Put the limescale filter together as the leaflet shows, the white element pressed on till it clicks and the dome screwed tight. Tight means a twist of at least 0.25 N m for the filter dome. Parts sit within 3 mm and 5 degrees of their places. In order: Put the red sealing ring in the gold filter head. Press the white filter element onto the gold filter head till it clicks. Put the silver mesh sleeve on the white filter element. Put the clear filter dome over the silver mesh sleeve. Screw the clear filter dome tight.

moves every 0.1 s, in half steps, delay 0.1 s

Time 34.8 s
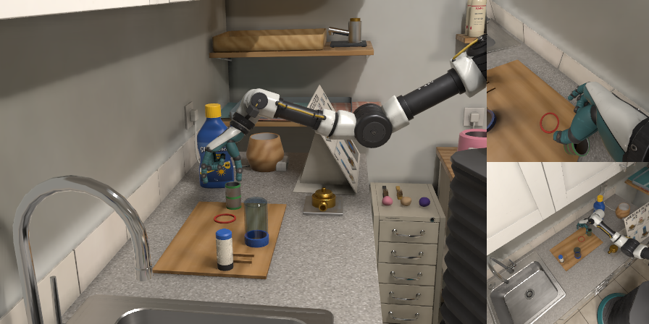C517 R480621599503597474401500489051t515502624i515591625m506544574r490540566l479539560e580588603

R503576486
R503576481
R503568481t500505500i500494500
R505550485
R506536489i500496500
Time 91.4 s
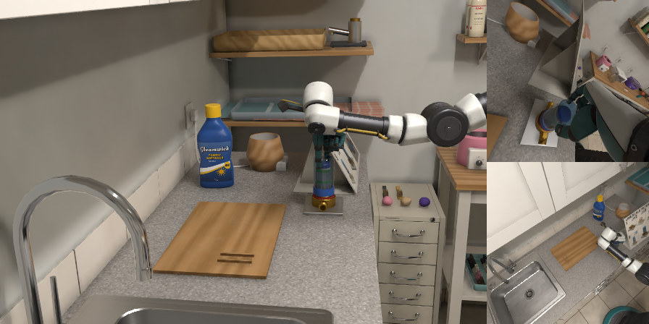C517 R550615618499600501547500588034t517513624i515580625m506545563r490543556l478541551e616578577

R505496494499500498500t500497500i501504500
R504496495499484498500t499493500i500507500m500500502r500499502l500499501
R502498496500456500500t498493500i500507500m500499505l501497503
R503498498500430500500t498496500i499503500m500500506r500498506l500498505
R503498498500408500500m500500506r500499504
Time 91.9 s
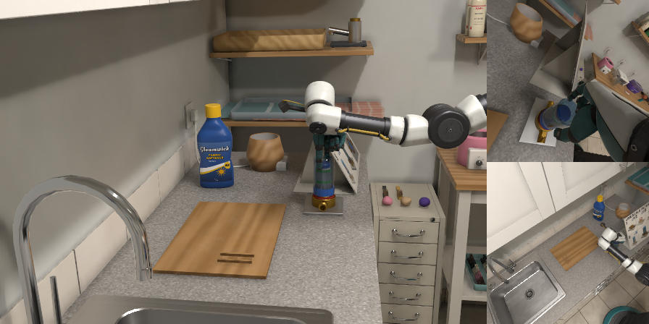C517 R550615617500600500526500597046t516506625i516588626m506544568r490541559l479539554e621586576

R503496498500392500500m500500506l500500502
R503496498500382500500r500500502l501500502
R504496499502378499500m500499503
R502494499503378501500r500500502
R502496499501376502500r500500502l500500502
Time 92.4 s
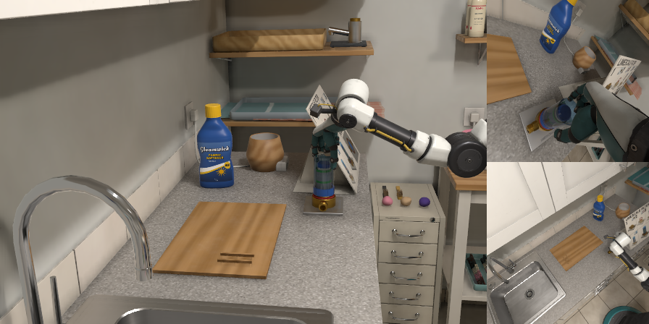C517 R550615617500600500437500578045t516506624i515588626m506543574r490540563l479539557e635604582

R501496497500378500500r500500502
R503496498500376500500r500500502l500500502
R502496496498376501500
R503496498497376499500
R503496498497378499500
